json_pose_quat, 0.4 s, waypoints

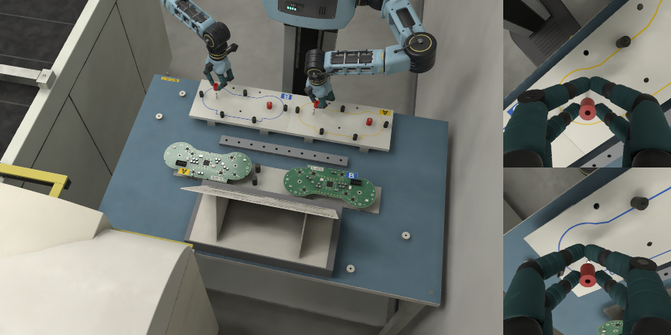R 327 -263 107, 4 -3 -100, 49 87 0, 0, tips 18 -8 127, 19 4 125, -19 16 131, -19 -14 131. L 325 100 103, -16 13 -98, 63 77 0, 0, tips 19 9 127, 19 -3 125, -19 -14 130, -19 16 130. Base. Camera 1442 158 1526, -49 -14 -86, -23 97 -3
{"right": {"position": [0.327, -0.263, 0.107], "rotation": [0.025, 0.251, 0.968, -0.009], "gripper": 0.000, "thumb": [0.018, -0.008, 0.127], "index": [0.019, 0.004, 0.125], "middle": [-0.019, 0.016, 0.131], "ring": [-0.019, -0.014, 0.131]}, "left": {"position": [0.325, 0.100, 0.103], "rotation": [0.099, -0.334, -0.937, -0.034], "gripper": 0.000, "thumb": [0.019, 0.009, 0.127], "index": [0.019, -0.003, 0.125], "middle": [-0.019, -0.014, 0.130], "ring": [-0.019, 0.016, 0.130]}, "base": [0.000, 0.000, 0.000]}

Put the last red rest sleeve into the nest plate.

{"right": {"position": [0.329, -0.263, 0.095], "thumb": [0.018, -0.007, 0.126], "index": [0.019, 0.001, 0.123], "middle": [-0.019, -0.001, 0.123], "ring": [-0.019, 0.002, 0.123]}, "left": {"position": [0.328, 0.096, 0.097], "rotation": [0.100, -0.334, -0.937, -0.036], "thumb": [0.019, 0.005, 0.125], "index": [0.019, 0.002, 0.121], "middle": [-0.019, 0.005, 0.120], "ring": [-0.019, -0.004, 0.121]}, "base": [-0.001, 0.000, 0.000]}
